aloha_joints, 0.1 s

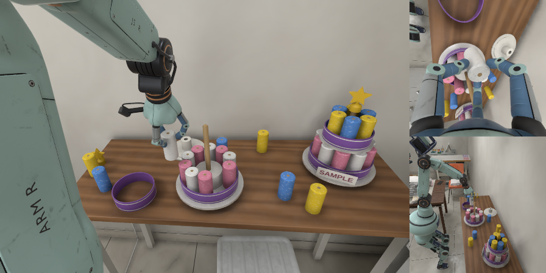R joints 1 -3 118 8 39 9, 429 16 221, 30 8 -95, 93 -27 26, 37, tips 0 -26 146, 23 13 145, -23 13 146. Torso joints 251. Base. Camera -82 -164 559, 83 12 -55, 10 -99 -7
[0.014, -0.048, 2.058, 0.143, 0.680, 0.150, 0.26, 0.000, -0.026, 0.146, 0.023, 0.013, 0.145, -0.023, 0.013, 0.146, 0.251, 0.000, 0.000, 0.000]

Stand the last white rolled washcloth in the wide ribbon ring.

[0.146, -0.094, 2.068, 0.185, 0.737, 0.053, 0.15, 0.000, -0.011, 0.140, 0.006, 0.004, 0.138, -0.004, 0.001, 0.136, 0.251, 0.000, 0.000, 0.000]
